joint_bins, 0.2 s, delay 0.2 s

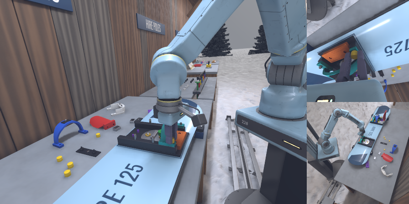R joints -25 42 -25 102 12 47 29, 578 71 96, 1 -1 -100, 81 59 1, 16. Torso joints 567. Base. Camera 715 425 325, -25 -92 -30, -96 28 -7

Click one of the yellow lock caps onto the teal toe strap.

128 128 128 128 128 128 128 108 128 128 128 128
